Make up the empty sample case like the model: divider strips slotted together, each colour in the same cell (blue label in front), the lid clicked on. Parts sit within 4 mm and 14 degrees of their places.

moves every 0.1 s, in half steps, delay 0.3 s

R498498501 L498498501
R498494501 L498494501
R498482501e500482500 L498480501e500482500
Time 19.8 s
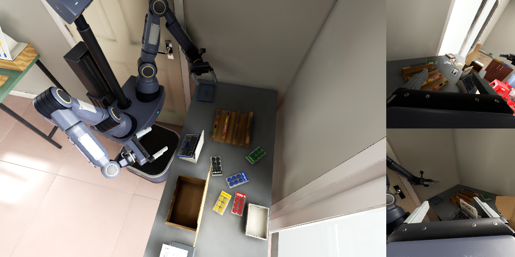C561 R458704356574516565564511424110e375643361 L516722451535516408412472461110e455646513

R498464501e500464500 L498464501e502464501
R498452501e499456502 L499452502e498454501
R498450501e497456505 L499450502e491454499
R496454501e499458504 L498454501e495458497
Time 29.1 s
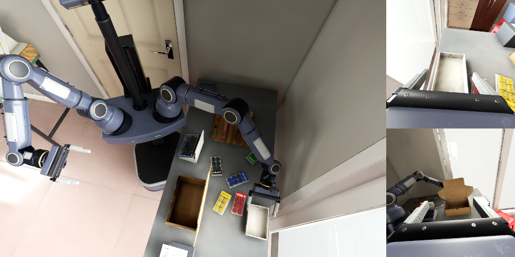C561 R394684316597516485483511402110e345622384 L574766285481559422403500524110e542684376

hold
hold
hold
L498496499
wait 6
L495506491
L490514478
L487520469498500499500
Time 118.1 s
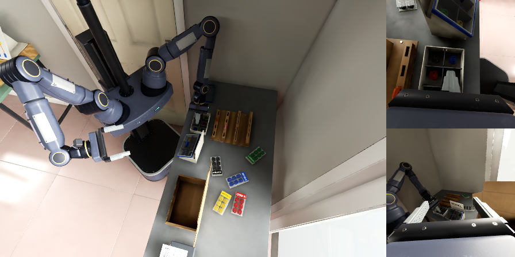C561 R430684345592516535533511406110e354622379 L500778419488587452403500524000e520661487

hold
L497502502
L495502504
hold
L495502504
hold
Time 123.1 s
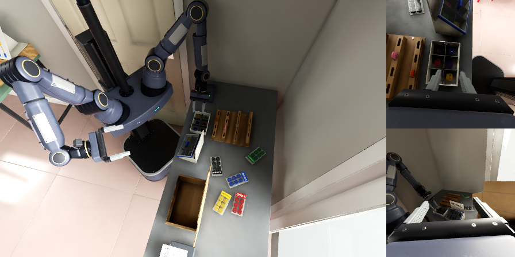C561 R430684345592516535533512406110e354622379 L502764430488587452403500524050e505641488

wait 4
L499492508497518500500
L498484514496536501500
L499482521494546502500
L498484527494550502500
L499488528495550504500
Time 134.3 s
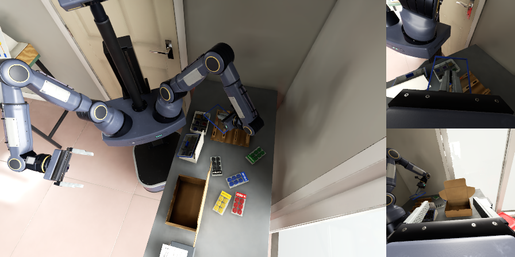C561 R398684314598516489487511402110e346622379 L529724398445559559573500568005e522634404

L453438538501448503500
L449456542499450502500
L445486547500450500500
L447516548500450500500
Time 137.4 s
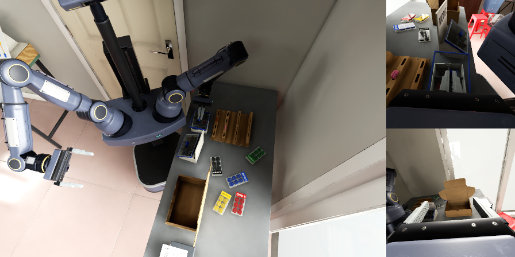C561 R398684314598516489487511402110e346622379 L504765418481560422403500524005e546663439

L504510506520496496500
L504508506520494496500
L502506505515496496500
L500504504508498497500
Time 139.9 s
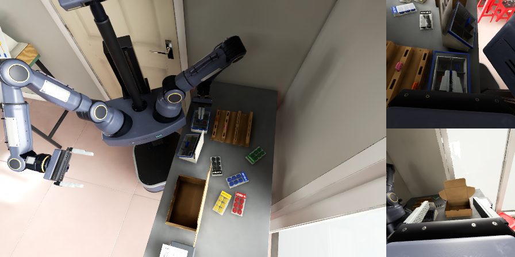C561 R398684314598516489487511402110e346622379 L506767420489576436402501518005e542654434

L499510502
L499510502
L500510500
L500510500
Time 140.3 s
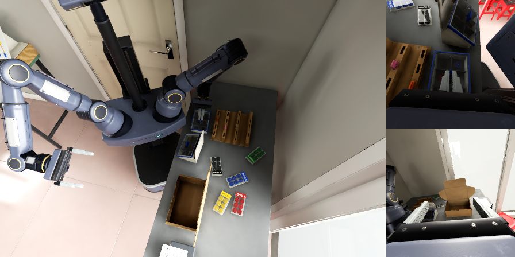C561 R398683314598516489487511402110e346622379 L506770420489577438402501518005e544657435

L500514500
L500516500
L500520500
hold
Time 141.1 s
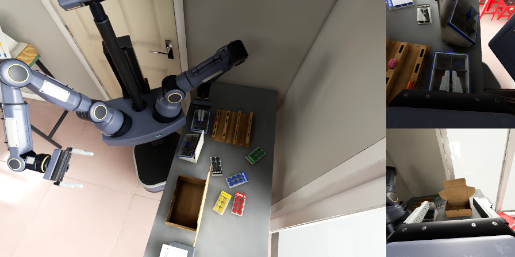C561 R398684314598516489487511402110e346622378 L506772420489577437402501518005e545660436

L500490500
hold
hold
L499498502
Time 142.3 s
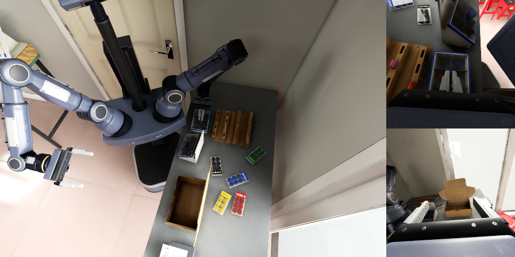C561 R398683314598516489487511402110e346622379 L506771420489577438402501518005e544657435

L505448504
L517446501
L533450496
L552466487
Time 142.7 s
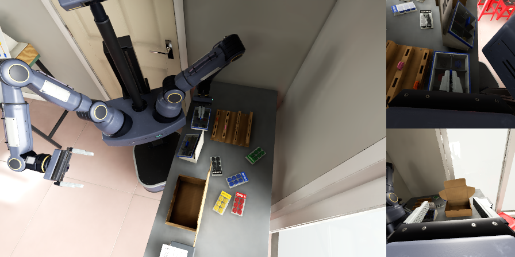C561 R398683314598516489487511402110e346622379 L506764421489577438402501518005e540650433

L568480481
L579490478497502501500
L580494476
L581496474
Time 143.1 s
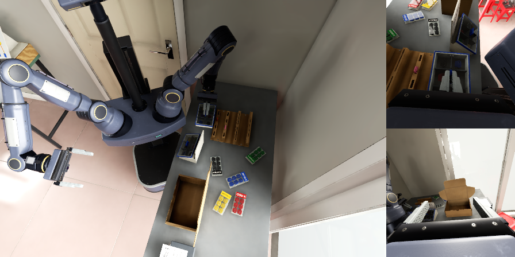C561 R398684314598516489487511402110e346622379 L515755419488577438402500519005e528637428

L582494472501500498500
L577494468
L572496459
L570498451498502499500
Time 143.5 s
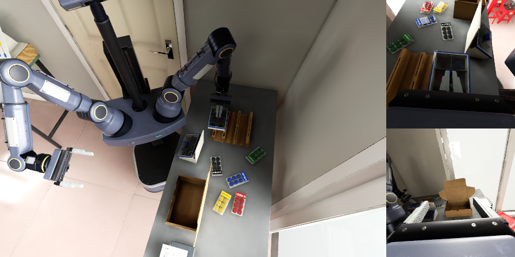C561 R398683314598516489487511402110e346622379 L533753413487577437402500520005e527636424

L565498442
L556498433
L548500426
L539500421
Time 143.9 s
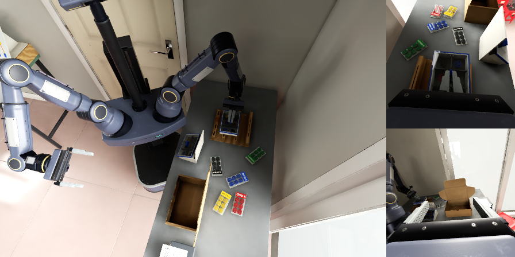C561 R398684314598516489487511402110e346622379 L549753403486577438402500521005e529637419

L530500417
L524500412
L520502410500502500500
L518502411
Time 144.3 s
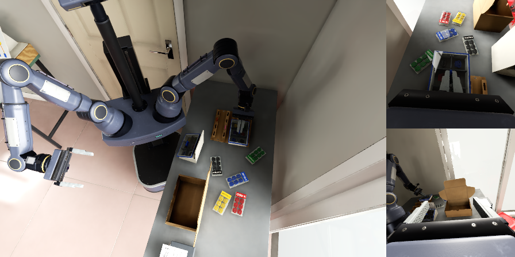C561 R398684313598516489487511402110e346622379 L559753386486577438402500521005e531639413

L518500409
L518500409
L518502409
L518502411499502497500
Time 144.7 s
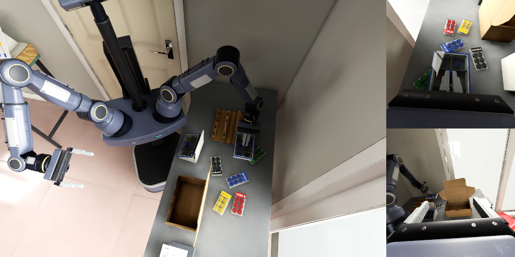C561 R398684313598516489487511402110e346622379 L564754365486577438402500522005e531642405

L519500414
L518500411
L518500409
L518502411
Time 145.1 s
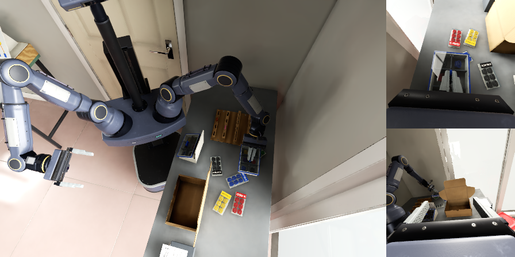C561 R398684313598516489487511402110e346622379 L568755345486577438403500523005e532646396

L518502411
L514504414500500500500
L511504417
L507506424498500499500
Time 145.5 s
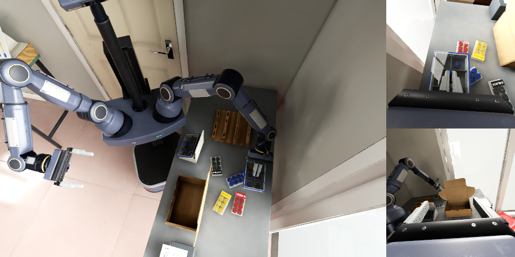C561 R398684313598516489487511402110e346622379 L572756325486577438403500523005e532653386

L505508425
L500512429
L498512433
L496512434
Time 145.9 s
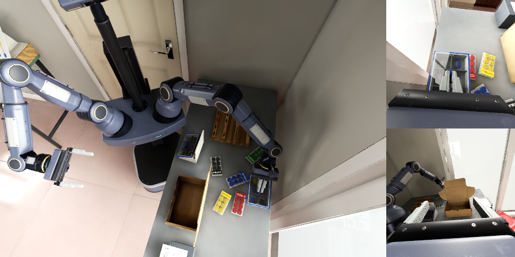C561 R398684313598516489487511402110e346622379 L574758306485577438403500523005e532662376

L494512438
L492512446
L492512452
L496508463
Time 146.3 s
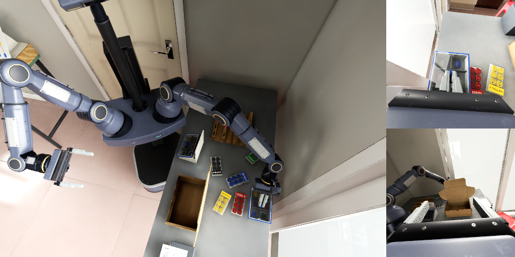C561 R398684313598516489487511402110e346622379 L574761291485577438403500523005e531672368

L496504476
L496502489
hold
hold
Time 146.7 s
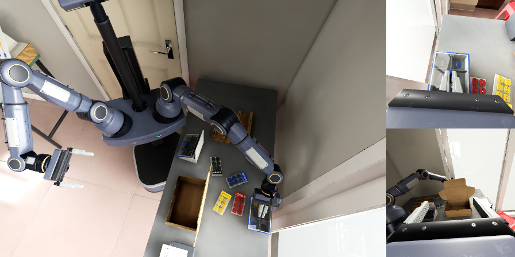C561 R398684313598516489487512402110e346622379 L573764280485577438403500523005e529681362

hold
L499496502
hold
L501494503
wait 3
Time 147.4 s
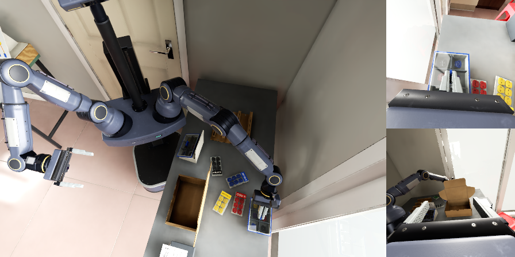C561 R398684313598516489487511402110e346622379 L572764279485577438403500523005e529682362

hold
hold
hold
hold
hold
L497498501
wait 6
L498508504
L498518504500502500500
L498522504
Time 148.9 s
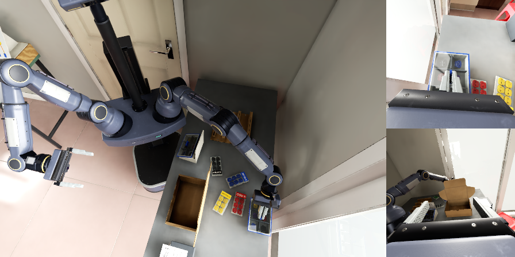C561 R398684313598516489487511402110e346622379 L572764279485577438403500523005e529682362

L501520503497500501500
L499516502497500501500
L499512502
L499506502
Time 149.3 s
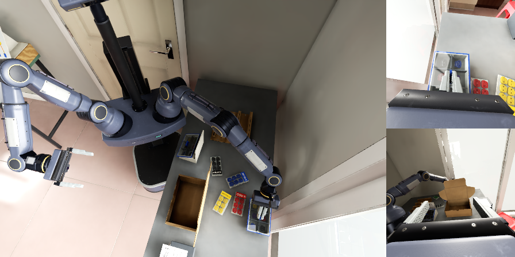C561 R398684313598516489487511402110e346622379 L572768280485577438403500524005e529685361

L498504504
L498504504
L499506502500500500518
hold
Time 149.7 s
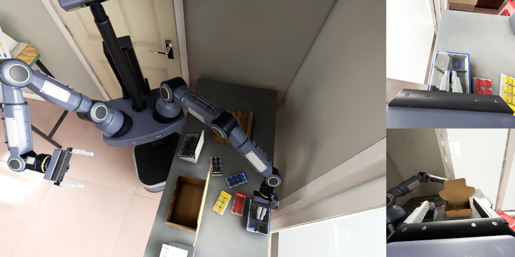C561 R398684313598516489487511402110e346622379 L573771280484577438403500524005e530688362

hold
hold
hold
hold
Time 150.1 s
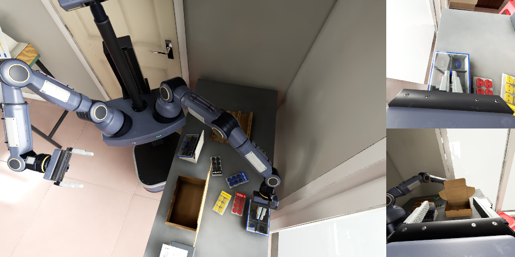C561 R398684314598516489487511402110e346622379 L573772280485577438403500524005e530688362

hold
hold
L498484504
L498466508500500500529
L500450524e493450506
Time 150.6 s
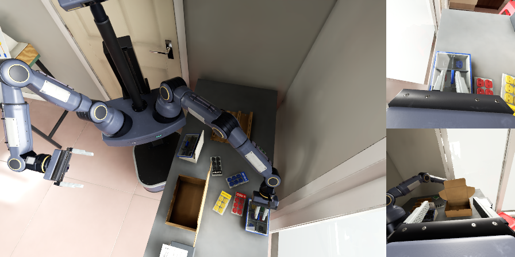C561 R398684313598516489487511402110e346622379 L573772280485576437403500524023e530688362

L502446543500500500540
L505446555500500500540
L505450560500500500540
L504462548502500501540
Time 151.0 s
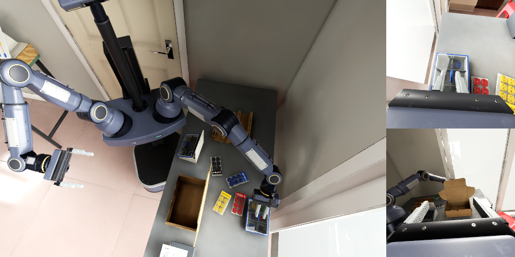C561 R398684313598516489487511402110e346622379 L573766282485576437403500524023e530682363

L504474533502500501534
L501488516
hold
L499498502
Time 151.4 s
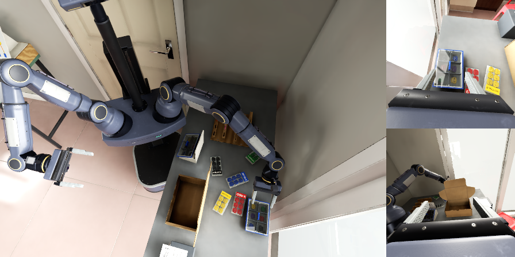C561 R398684314598516489487511402110e346622379 L574756293485576437403500524080e530668369

hold
hold
hold
hold
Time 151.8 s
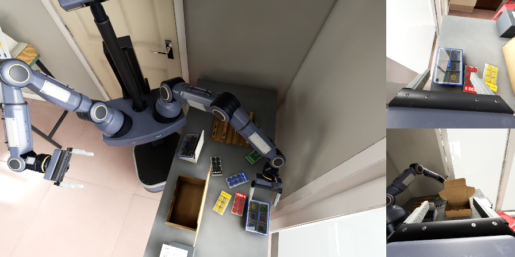C561 R398684313598516489487512402110e346622379 L574754295485577438403500524100e530666370

hold
hold
hold
hold
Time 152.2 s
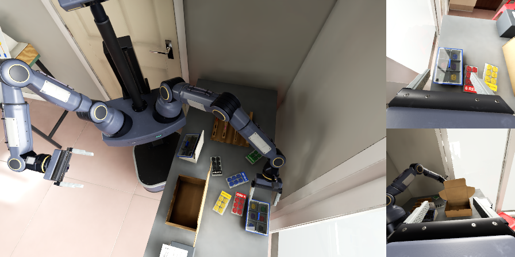C561 R398684313598516489487511402110e346622379 L574754295485577438403500524100e530666370

hold
hold
hold
hold
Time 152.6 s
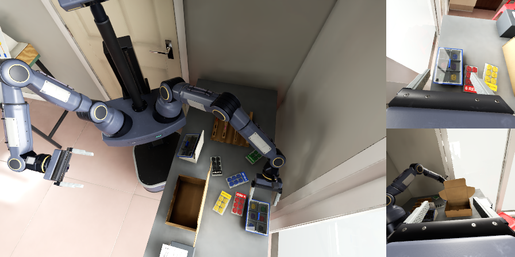C561 R398684313598516489487511402110e346622379 L574754295485577438403500524100e530666370

done
